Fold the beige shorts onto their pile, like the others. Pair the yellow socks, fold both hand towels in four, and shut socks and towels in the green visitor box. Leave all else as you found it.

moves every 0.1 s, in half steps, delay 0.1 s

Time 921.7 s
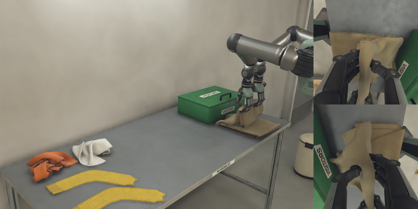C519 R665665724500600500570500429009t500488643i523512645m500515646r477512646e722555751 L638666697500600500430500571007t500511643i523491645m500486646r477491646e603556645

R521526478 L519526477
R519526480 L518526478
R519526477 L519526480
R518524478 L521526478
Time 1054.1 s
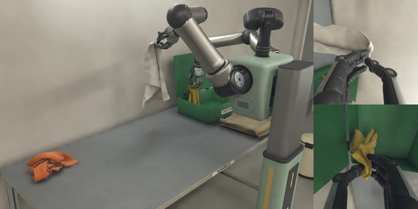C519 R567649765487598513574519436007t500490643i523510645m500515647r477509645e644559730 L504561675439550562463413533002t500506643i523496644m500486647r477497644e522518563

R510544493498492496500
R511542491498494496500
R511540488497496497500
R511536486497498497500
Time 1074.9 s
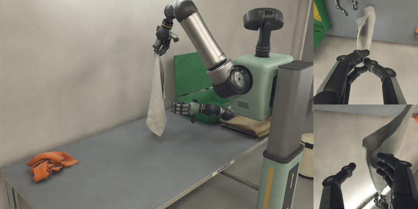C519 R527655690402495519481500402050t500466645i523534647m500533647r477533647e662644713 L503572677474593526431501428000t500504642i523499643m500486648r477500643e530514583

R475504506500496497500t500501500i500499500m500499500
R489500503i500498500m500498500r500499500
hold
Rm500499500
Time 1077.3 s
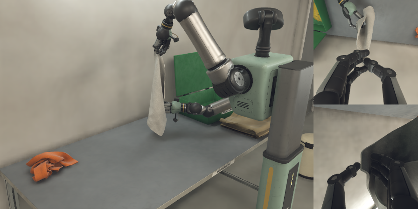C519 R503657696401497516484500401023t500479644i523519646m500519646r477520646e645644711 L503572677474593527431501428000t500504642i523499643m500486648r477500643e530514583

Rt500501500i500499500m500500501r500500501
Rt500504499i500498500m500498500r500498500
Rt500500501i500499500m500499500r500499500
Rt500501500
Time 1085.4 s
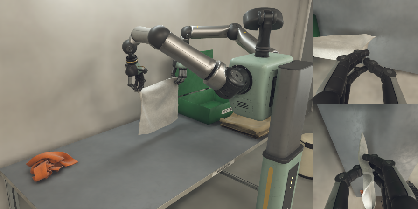C519 R534624711490599490571500429000t500495643i523501644m500513648r477502644e617548714 L475618652515598515431521431000t500503642i523499643m500486648r477500643e504540576

hold
hold
R506498500 L506498500
hold
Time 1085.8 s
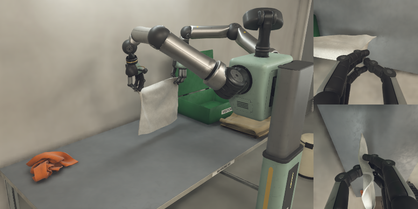C519 R534624711490599490571500429000t500495643i523501644m500513648r477502644e617548714 L475618652515598515431521431000t500503642i523499643m500486648r477500643e504540576

hold
hold
hold
hold
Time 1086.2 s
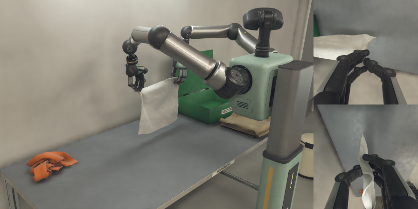C519 R534624711490599490571500429000t500495643i523501644m500513648r477502644e617548714 L475618652515598515431521431000t500503642i523499643m500486648r477500643e504540576

hold
hold
hold
hold
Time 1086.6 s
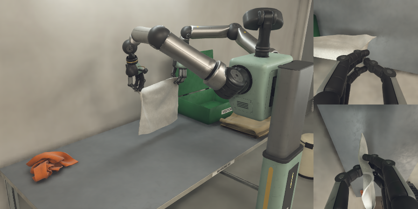C519 R534624711490599490571500429000t500495643i523501644m500513648r477502644e617548714 L475618652515598515431521431000t500503642i523499643m500486648r477500643e504540576

hold
hold
hold
hold
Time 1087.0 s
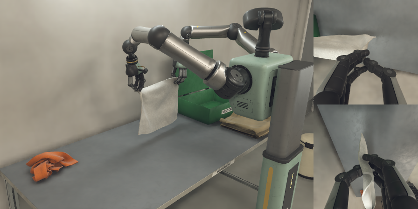C519 R534624711490599490571500429000t500495643i523501644m500513648r477502644e617548714 L475618652515598515431521431000t500503642i523499643m500486648r477500643e504540576

hold
hold
hold
R506502497 L506500497
R507504496e499498499 L507504496
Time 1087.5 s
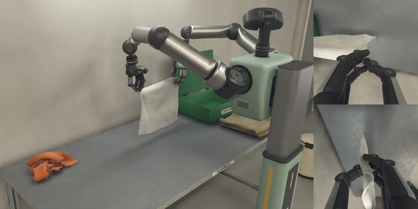C519 R534624711490599490571500429000t500495643i523501644m500513648r477502644e617548714 L475618652515598515431521431000t500503642i523499643m500486648r477500643e504540575

R510510493e501496499 L508510494
R512514490e504498501 L512514490
R515518487 L515518487
R515522487 L515520487
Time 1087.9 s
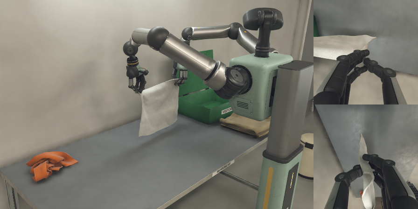C519 R536627710490599490571500429000t500495643i523501644m500513648r477502644e619547715 L476621651515598515431521431000t500503642i523499643m500486648r477500643e502541572

R517524485 L518524487
R518526484 L519526485
R519526482 L518524484
R519524482 L518522484
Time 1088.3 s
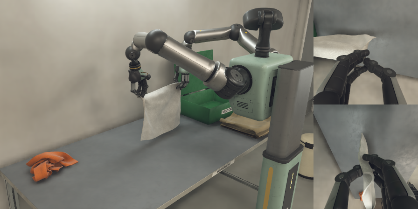C519 R539633706490599490571500429000t500495643i523501644m500513648r477502644e621550718 L480627648514598515431521431000t500503642i523499643m500486648r477500643e500544568

R519522482 L519522482
R521524481 L521524481
R523528478 L522526480e485530483
R525530477 L525528477
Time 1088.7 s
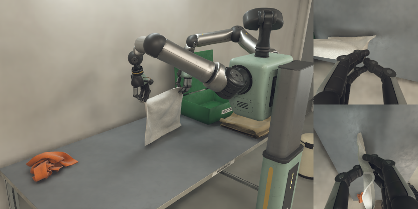C519 R543639703490599490571501429000t500495643i523501644m500513648r477502644e624553721 L483633644514598515431521431000t500503642i523499643m500486648r477500643e498549563

R526530475 L526532472
R529532472 L529532472
R532532469 L532532472
R532532469 L532532472
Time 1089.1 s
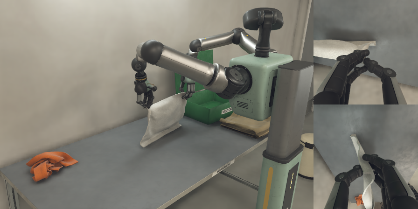C519 R548646697490599490571501429000t500495643i523501644m500513648r477502644e626557723 L489640639515598515431521431000t500503642i523499643m500486648r477500643e497554556

R533536471 L532534469
R533536471e504514507 L532534469
R533534468 L533536468e492538473
R532532469 L532534469
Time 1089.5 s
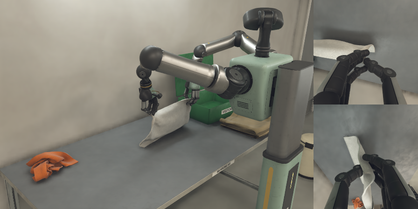C519 R554654691490599491571501429000t500495643i523501644m500513648r477502644e628560725 L495648632515598515431521431000t500503642i523499643m500486648r477500643e496560549

R530532471 L529532469
R530532471 L530530471
R530530474 L529528472
R528526477 L526526475
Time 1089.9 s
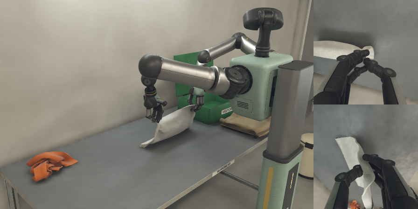C519 R561661684490599490571501429000t500495643i523501644m500513648r477502644e628564727 L501655626515598515431521431000t500503642i523499643m500486648r477500643e495565543

R525522477 L523524478
R522520480 L522522480
R518518484 L519516482e500520489
R515514487 L517512485e500520492
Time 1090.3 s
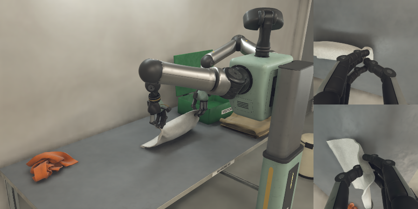C519 R565666680490599490571501429000t500495643i523501644m500513648r477502644e628567728 L506660621515598515431521431000t500503642i523499643m500486648r477500643e496569540

R512508490 L511508491e498512496
R510504493 L508504494
R506502497 L506502497
hold
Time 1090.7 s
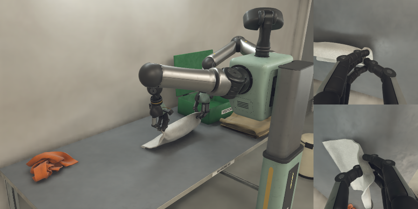C519 R567668678490599490571501429000t500495643i523501644m500513648r477502644e628568728 L508662620515598515431521431000t500503642i523499643m500486648r477500643e496571538

hold
hold
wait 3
R500500503 L500498503
R496500507 L496500504
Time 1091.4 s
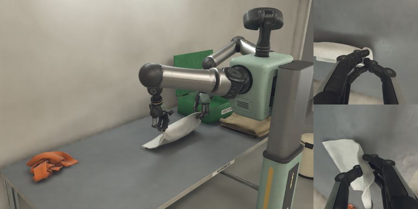C519 R567668678490599490571501429000t500495643i523501644m500513648r477502644e628568728 L507663620515598515431521431000t500503642i523499643m500486648r477500643e496571539

R489502514 L493502507
R485502522 L490502510
R481504526 L486504515
R478504529 L485506516
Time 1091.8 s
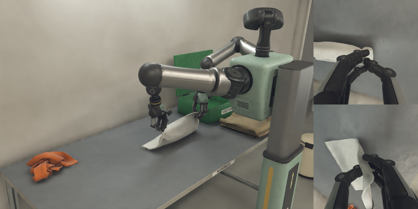C519 R564669682490599490571500429000t500495643i523501644m500513648r477502644e628569728 L505663622515598515431521431000t500503642i523499643m500486648r477500643e495571541

R478504529 L484506517
R478504529 L481506518
R480506528e489500495 L482508516
R480506525 L483508515
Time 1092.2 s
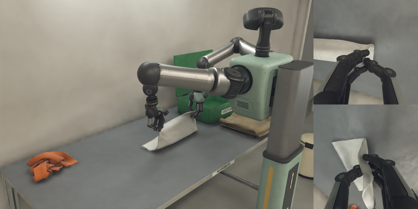C519 R558670688490599490571500429000t500495643i523501644m500513648r477502644e626570727 L501665625515598515431521431000t500503642i523499643m500485648r477500643e494571545

R482508522 L485510516
R486512520 L485512516
R486514520 L483516515
R486516520 L483518515
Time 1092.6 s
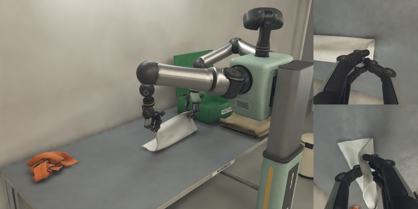C519 R554672692490599490571500429000t500495643i523501644m500513648r477502644e624571726 L497668629515598515431521431000t500503642i523499643m500485648r477500643e493571550

R486518520 L483520515
R486520517 L483522515
R488522516 L483524515
R489524517 L485524513
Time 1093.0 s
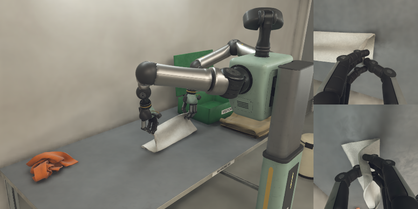C519 R550677696490599490571500429000t500495643i523501644m500513648r477502644e621574726 L493673632515598515431521431000t500503642i523499643m500485648r477500643e492573555

R491522516 L488522513e497504527
R492520514 L489524512e498502531
R493520513501500499500 L488524510499502501500e497506527
R493520513503498497500 L490526510
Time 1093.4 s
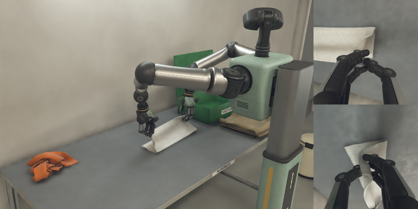C519 R547682700490599490571500429000t500495643i523501644m500513648r477502644e619577725 L489679635515598514430521431001t500503642i523499643m500485648r477500643e491574560

R492522512504496498500 L492528509499502504500
R492526512504496498500 L490530507497504506500
R495524511504496498500 L490530507497506506500
R495522511504496498500 L493530507
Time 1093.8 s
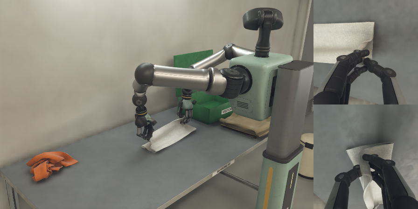C519 R545687702492599492573500431000t500495643i523501644m500513648r477503644e615580722 L486685637513598513428518433001t500503642i523499643m500485649r477500643e491577565

R496520510503496497500 L495526506499504504500
R497516509503496497500 L496524504496504504500
R500510506504496498500 L497516503496504504500
R502506504503496500500 L500510500
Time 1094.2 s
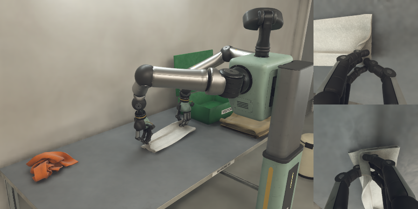C519 R543692704495600494575500434000t500495643i523501644m500513648r477503644e611582720 L485691639511599510426515435001t500503642i523499643m500485649r477500643e490580570

R503502503501498499500 L501504499500502503500
hold
hold
hold
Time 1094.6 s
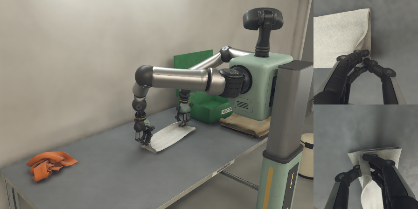C519 R543692704495600495576500435000t500495643i523501644m500513648r477503644e610582720 L485692639510599510424514436001t500503642i523499643m500485649r477500643e490580570

hold
R504498501t500506497i500502500m500490496r500500501 Lt500495498i500498501m500513495r500498501
Rt500499501i500506502m500494498r500504502 Lt500503501i500494502m500509497r500493503
Rt500494502i500508503m500497499r500507502 Lt500508503i500491503m500506498r500491504
Rt500493502 Lt500508503r500492503
Rt500493502r500505501 Lt500507502m500506498
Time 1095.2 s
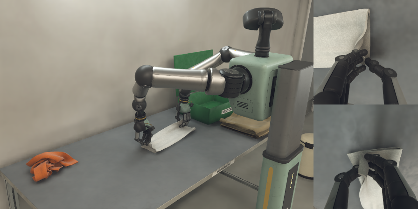C519 R543692704496600495576500435003t500491644i523508646m500512647r477509646e611582720 L484693639510599510425514436005t500509645i523493646m500487648r477492646e490580570

Rt500494501i500502500 Lt500505501i500497501m500505498
Rt500495501i500503500m500501499r500503500 Li500496501m500502498r500497500
R501498501t500498500
Rm500502500r500501500 Lt500500499i500497500
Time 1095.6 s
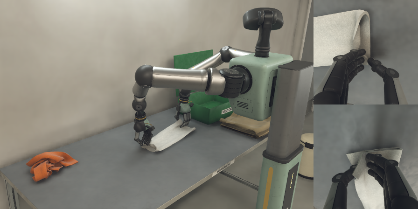C519 R543692705495600495576500435008t500485645i523511647m500511646r477512647e611582720 L484692639510599510425514436007t500514646i523489647m500489646r477489647e490580570

Ri500502500m500502500r500501500 Lt500500499m500500499
R501498499t500499500i500502500m500503501r500502500 Lt500502499i500496500m500498499r500497500
R500498500m500502500 Lt500501500r500498500
Rt500496500i500504500m500504500r500504500 Lt500504500i500493500m500495500r500496500
R500498503t500499500i500501500m500501500r500501500 L501498499t500502500i500495500r500498500
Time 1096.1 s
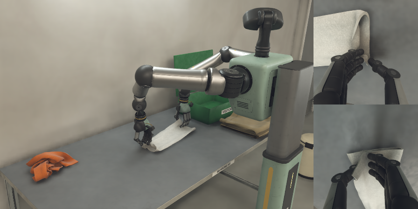C519 R543692705495600495576500435012t500485645i523514647m500514646r477514647e610582720 L484692639510599510425514436010t500515645i523486646m500487645r477486647e490580570

R500498503t500496500i500504500m500504500r500504500 L500498497t500505500i500492500m500494501r500495500
R499498504t500499500i500501500m500501500r500501500 L498498496t500502500i500495500m500498501r500498500
R499500504t500495500i500505500m500505500r500504500 L497498494t500505500m500496501r500495500
R497498506t500499500i500501500m500501500r500501500 L497496494t500503500i500501500m500499500r500498500
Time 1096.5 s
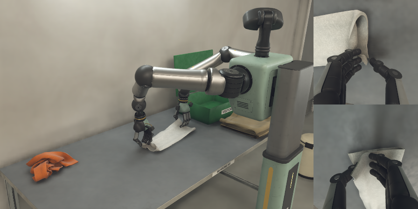C519 R542692706495600495576500435017t500482645i523516647m500517647r477517647e610583719 L484692638510599510425514436019t500518645i523480646m500482647r477483647e490580569

R497498506t500496500i500504500m500504500r500504500 L497496494t500506500i500498500m500496500r500495500
R496498507t500499500i500501500m500501500r500501500 L496498493t500502500i500500501m500499500r500498500
R496498507t500495500i500504500m500504500r500504500 L494498492t500505500i500496500m500496500r500495500
R496498507t500499500i500501500m500501500r500501500 L494498492t500502500i500499500m500499500r500498500
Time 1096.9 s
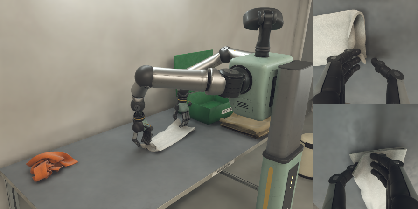C519 R541692707496600495576500435023t500479645i523519647m500520647r477519647e609583719 L482692637510599510425514436026t500523645i523479647m500479647r477479647e490580568

R495498509t500496500i500504500m500504500r500504500 L494498492t500505500i500496500m500495500r500496500
R495498509t500499500i500501500m500501500r500501500 L494498492t500501500i500499500m500499500r500499500
R495498509t500496500i500504500m500504500r500504500 L494496492t500504500i500495500m500496500r500496500
R493498510t500499500i500501500m500501500r500501500 L494496492t500501500i500498500m500499500r500499500
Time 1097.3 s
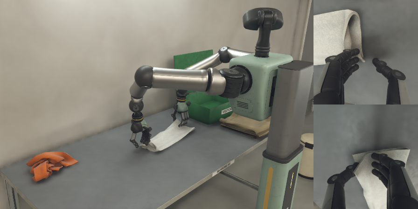C519 R539692709496600495576500435028t500476645i523522647m500522647r477522647e608583718 L480692635510599510425514436033t500526645i523476646m500476647r477476647e490580567

R489496512t500496500i500504500m500504500r500504500 L494496492t500505500i500495500m500496500r500496500
R488496516t500499500i500501500m500501500r500501500 L494494492t500502500i500499500m500499500r500499500
R485494519t500496500i500504500m500504500r500504500 L493490490t500505500i500496500m500496500r500496500
R484494520t500499500i500501500m500501500r500501500 L493486487t500501500i500499500m500499500r500499500e500506489
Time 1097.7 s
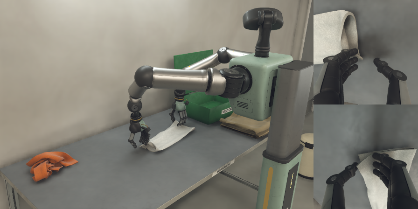C519 R536692712496600495576500435034t500474645i523525647m500525647r477525647e606584716 L478691633510599510425514436039t500529645i523472647m500473647r477473647e490580565

R486492517t500496500i500504500m500504500r500504500e481498485 L493484487t500504500i500496500m500496500r500496500
R490490510t500499500i500501500m500501500r500501500 L493482487t500501500i500499500m500499500r500499500
R496484504t500496500i500504500m500503500r500503500 L494478492t500504500i500496500m500496500r500495500
R501480501t500499500i500501500m500501500r500500499 L497476492t500501500i500499500m500499500r500499500
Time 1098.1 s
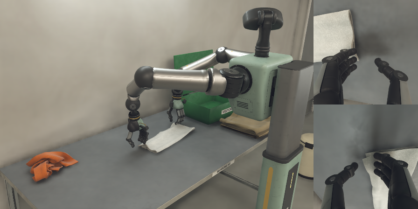C519 R533690715496600495576500435039t500471645i523528647m500528647r477528647e603582714 L476688630510599510425514436044t500532645i523470647m500470647r477470647e490579562

R500470500t500496500i500504500m500504500r500504500 L497470492t500504500i500496500m500496500r500496500
R498464496t500499500i500500499m500501500r500501500 L498466490t500501500i500499500m500499500r500499500
R498462493t500496500i500503500m500503500r500504501 L502464489t500505500i500496500m500496500r500496500
R500462494t500499500i500501500m500501500r500501500 L502462489t500501500i500499500m500499500r500499500
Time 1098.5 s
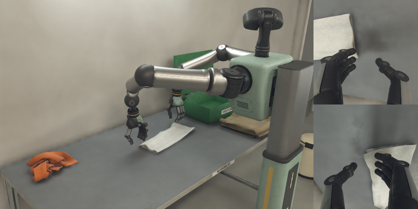C519 R532683714495600495576500435044t500469645i523530646m500530647r477530647e604578714 L476681629510599510425514436049t500534645i523467647m500467647r477467647e491576558

R498466496t500496499i500504500m500504500r500504500 L502462489t500505500i500496500m500496500r500496500
R497470494t500499500i500501500m500501500r500501500 L502462489t500501500i500499500m500499500r500499500
R495476490500506500500t500496500i500504500m500504500r500504500 L502464486497504500500t500505500i500496500m500495500r500496500
R497482486500514500500t500499500i500501500m500501500r500501500 L504462487497506503500t500501500i500499500m500499500r500499500
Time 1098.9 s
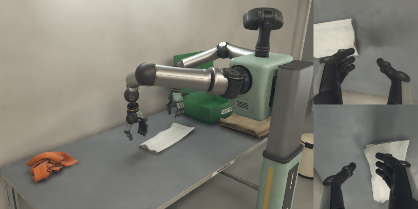C519 R531677713495600495575500433048t500466645i523532647m500532647r477532647e604575714 L475674626510599510424514437054t500537645i523465647m500465647r477465647e492573554

R497484483500518500500t500495500i500504500m500504500r500504500 L505460486497508503500t500504500i500496500m500496500r500496500
R498484479501522499500t500499500i500501500m500501500r500501500 L505458483497510503500t500501500i500499500m500499500r500499500
R499484472501524499500t500496500i500504500m500504500r500504500 L506458481497512503500t500503500i500497500m500497500r500497500
R498486468500526497500t500499500i500501500m500501500r500501500 L508456480497512503500t500502500i500499500m500499500r500499500
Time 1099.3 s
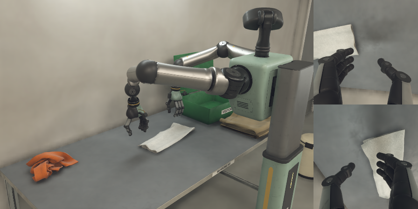C519 R530674708495600497563500422054t500464645i523535647m500535647r477535647e603574713 L476665622508599507419511442059t500539645i523462646m500462647r477462647e493570551

R499486466500528497500t500495500i500504500m500504500r500504500 L509456481497514503500t500503500i500498500m500498500r500498500
R499486463501530499500t500498500i500501500m500501500r500501500 L509454481497514503500t500502500e507476490
R500488462501530499500t500495500i500504500m500504500r500504500 L511456480496514504500i500498500m500498500r500498500
R499488460500530497500t500499500i500501500m500501500r500501500 L512456478497514506500t500501500
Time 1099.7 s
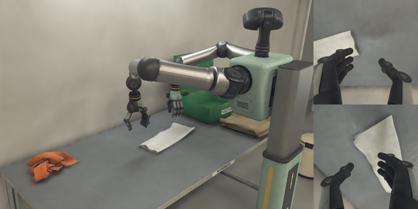C519 R529671701496600498545500411059t500461645i523537647m500537647r477538647e601574711 L477656618506600505413508451063t500541645i523461646m500461647r477461647e495565547

R499490460500530497500t500496500i500505500m500504500r500504500 L511458477496514504500t500501500i500498500r500498500
R500490462500532497500t500499500i500502500m500502500r500501500 L509460478497514503500t500502500m500499500
R500490462501532499500t500495500i500505500m500505500r500505500e484492482 L509462481497516503500m500499500
R500490465501530499500t500498500i500501500m500501500r500501500e484482479 L511464483496514504500i500499500m500498500r500499500e508476494
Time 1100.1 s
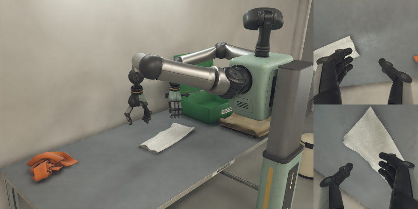C519 R528669692498600499522500403065t500458645i523541647m500541647r477540647e599574709 L479648613504600503408505460065t500542645i523459646m500460647r477459647e496563542

R500490467500528500500t500495500i500504500m500504500r500505500e485488481 L509466484496514504500i500499500r500499500e508474497
R502492469499526499500t500498500i500501500m500501500r500502500 L509470487497514503500t500502500i500498500m500498500r500498500e508476497
R501494476500524497500t500495500i500505500m500505500r500505500e485496483 L508474488497512503500e507480498
R501496479500522497500t500498500i500502500m500502500r500501500e487490482 L507478490497510503500e507480501
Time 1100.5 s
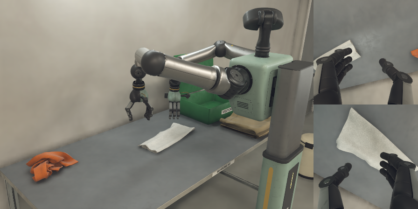C519 R528668686499600500503500400071t500455645i523544647m500543647r477544647e596572706 L480642610501600501405502470068t500544645i523458646m500458647r477458647e498558541

R502496486500520500500t500495500i500505500m500505500r500504500e490492488 L507486493497508503500e504486504
R504496490500516500500t500493500i500507500m500507500r500507500e493502493 L506490497497508503500
R504496496500510500500t500492500i500507500m500508500r500508500e494504495
hold
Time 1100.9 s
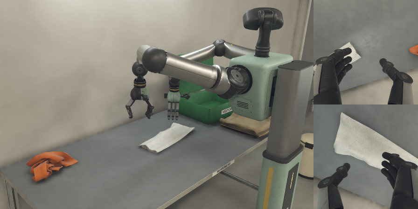C519 R528667684500600500491500400084t500449645i523550647m500550647r477550647e595571704 L481640609500600499403499475069t500544645i523458646m500458647r477458647e499556541

Ri500503500
hold
hold
R501502496500506500500
R500506492500514500500
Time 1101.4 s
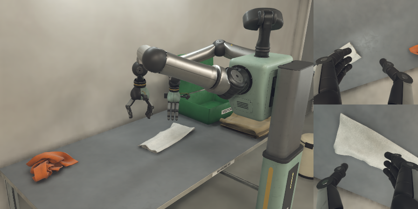C519 R528667684500600500490500401090t500446645i523553647m500553647r477553647e595571704 L481640609500600499403500475069t500544645i523458646m500458647r477458647e499556541

R495512485500520500500
R492518479499524501500
R489522473499526501500
R491526469499528501500
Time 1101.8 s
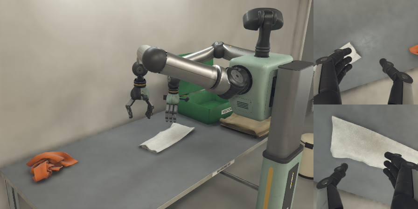C519 R526671680500600500474500403090t500446645i523553647m500553647r477553647e592575702 L481640609500600499403500475069t500544645i523458646m500458647r477458647e499556541

R491530469499528501500
R491530469499528501500
R491530469499528501500
R492530473500526500500
